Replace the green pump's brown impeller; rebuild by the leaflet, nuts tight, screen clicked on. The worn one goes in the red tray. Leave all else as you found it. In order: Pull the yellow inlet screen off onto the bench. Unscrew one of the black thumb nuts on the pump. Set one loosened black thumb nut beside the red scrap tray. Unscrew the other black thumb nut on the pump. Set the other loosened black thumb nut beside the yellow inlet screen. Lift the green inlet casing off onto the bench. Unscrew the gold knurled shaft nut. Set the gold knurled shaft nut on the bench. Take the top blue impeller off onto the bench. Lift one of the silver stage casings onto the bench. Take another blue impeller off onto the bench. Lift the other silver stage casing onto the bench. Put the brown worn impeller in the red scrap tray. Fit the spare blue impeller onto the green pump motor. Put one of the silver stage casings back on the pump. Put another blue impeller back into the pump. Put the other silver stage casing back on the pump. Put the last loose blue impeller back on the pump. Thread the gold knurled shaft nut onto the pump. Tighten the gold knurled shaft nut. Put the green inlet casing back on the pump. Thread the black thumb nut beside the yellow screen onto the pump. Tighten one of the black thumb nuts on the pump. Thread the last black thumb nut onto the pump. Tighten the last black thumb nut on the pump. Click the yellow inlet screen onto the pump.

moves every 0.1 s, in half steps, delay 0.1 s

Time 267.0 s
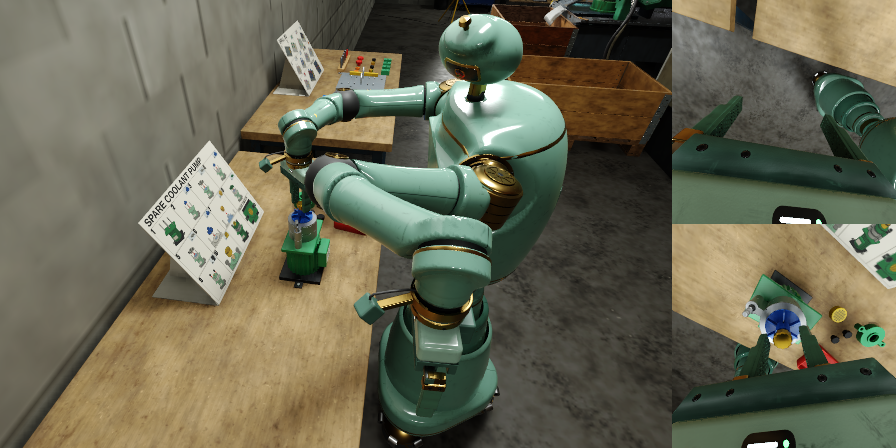C538 R478655466500600500440500580041e507611532 L527623328499600500512500599110e498587391

R502486501
R502474501
R501462503
R501460509
R498472530500496500500
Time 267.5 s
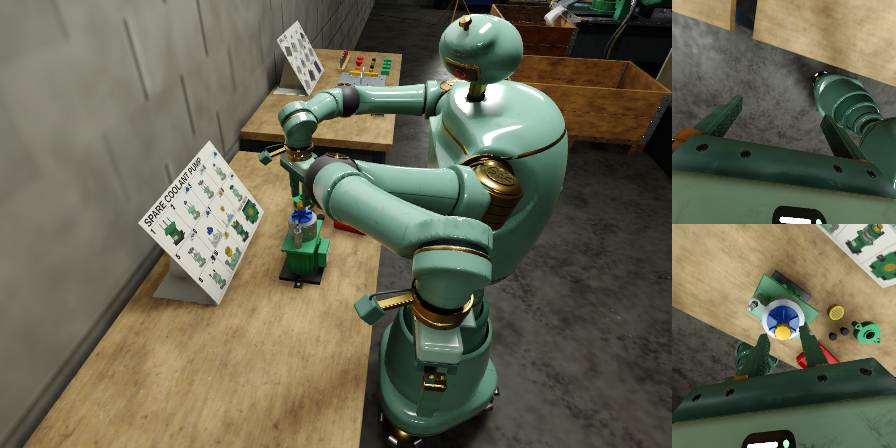C538 R478649466500600500440500580041e507608532 L528623328499600500512500599110e498587391

R499488554501492498540
R497496584501486498540
R496500607500482500540
R495510618500476500525
R495526618500472500500
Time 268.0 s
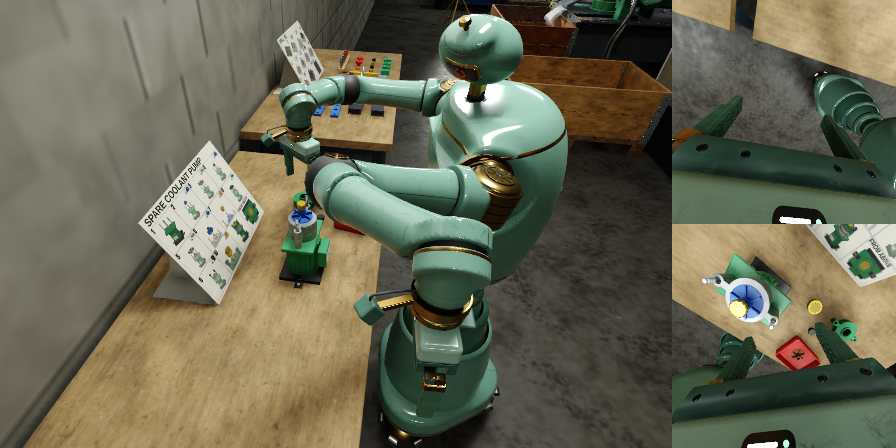C538 R477647483500600500433500574084e509605547 L527623328499600501512500599110e498587391

R495550609501470498500
R494570600503468499500
R496580590503468499500
R498586586500468500500
R496588585500468500500
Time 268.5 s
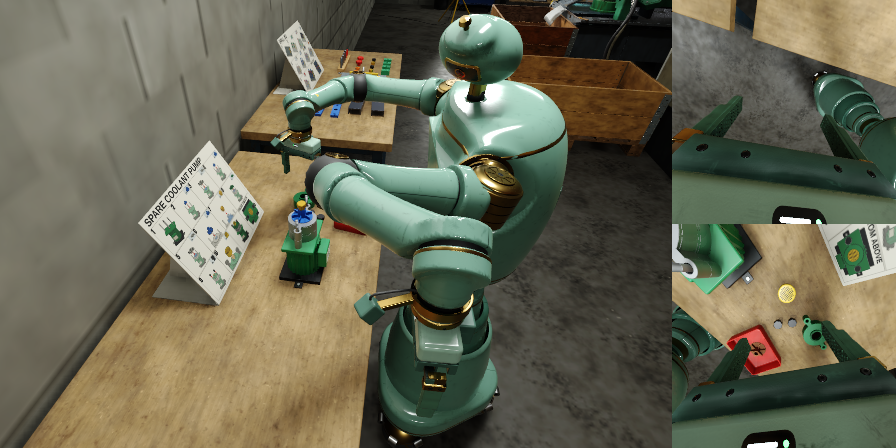C538 R476664514500600500413500549100e519612570 L527623328499600501512500599110e498587391

R496588585500468500500
R496586585502470501500
R497586584502474501500
R496578575499480502500
R497566564499484502500
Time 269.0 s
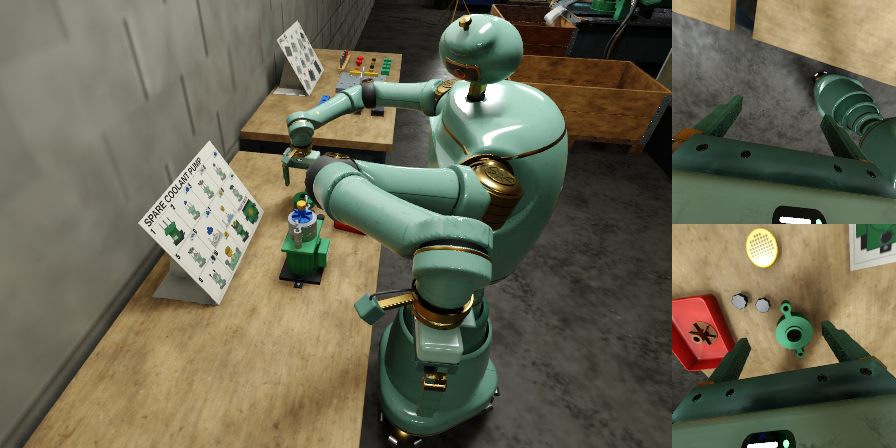C538 R475688537501600500403501523100e529622581 L528623329499600500512500599110e498587391

R498548545502490501500
R500530526502496501500
R500514511
hold
hold
